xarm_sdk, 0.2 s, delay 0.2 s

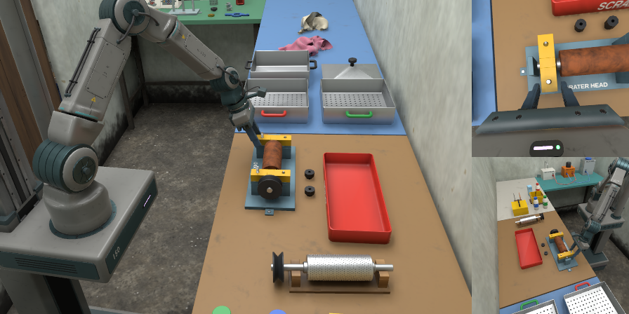R 435 434 928, 41 4 -91, 9 -100 0, 42. Camera 646 -730 1647, -20 81 -55, 98 20 -5
arm.set_servo_cartesian([434.6, 433.9, 927.9, -179.7, -24.5, 4.8])
arm.set_gripper_position(322)

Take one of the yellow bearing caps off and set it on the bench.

arm.set_servo_cartesian([434.9, 434.2, 927.7, -179.7, -24.4, 4.9])
arm.set_gripper_position(13)
